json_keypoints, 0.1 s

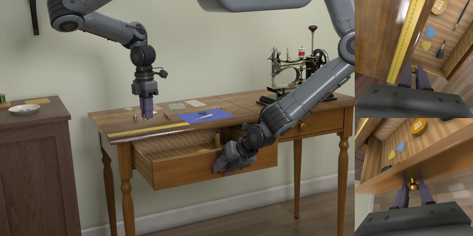R 105 66 34, 67 32 -67, 1 -90 -43, 29. L 342 235 188, 0 0 -100, -98 -20 0, 16. Base. Camera -1136 665 572, 91 -33 -25, -36 -93 -5
{"right": {"points": [24.4, 28.0, 113.7, 105.0, 88.7, 44.2, 105.3, 44.0, 23.0]}, "left": {"points": [341.6, 235.0, 308.2, 324.1, 231.4, 188.1, 359.2, 238.7, 188.2]}, "base": [0.0, 0.0, 0.000]}

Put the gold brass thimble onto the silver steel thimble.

{"right": {"points": [21.5, 26.8, 113.4, 101.6, 82.6, 41.0, 101.7, 47.0, 24.3]}, "left": {"points": [394.7, 235.7, 304.1, 379.7, 230.9, 184.1, 409.8, 240.5, 184.2]}, "base": [-0.1, 0.1, 0.000]}
